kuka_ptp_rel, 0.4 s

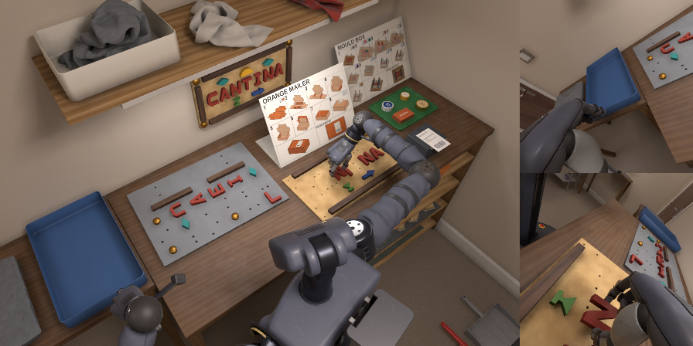R joints 69 100 -73 83 131 -90 -96, 333 -559 60, 0 -1 -100, 21 98 -1, 26, tips 15 19 124, 15 74 125, 7 45 63, -10 42 56, -22 42 51. L joints 116 81 -68 134 97 -99 53, 360 300 253, 0 0 -100, -100 0 0, 96, tips 15 12 123, 21 -106 124, 4 -106 125, -13 -107 122, -28 -104 102. Torso joints 571. Base. Camera -139 368 1246, 45 -46 -76, -74 -67 -3

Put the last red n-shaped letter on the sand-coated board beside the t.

R: PTP_REL {A1 -0.10, A2 0.12, A3 -0.14, A4 -0.02, A5 -0.20, A6 0.28, A7 -0.39}
R: GRIP(10.8)
L: PTP_REL {A1 0.04, A2 -0.08, A3 0.02, A4 0.03, A5 0.03, A6 -0.06, A7 0.10}
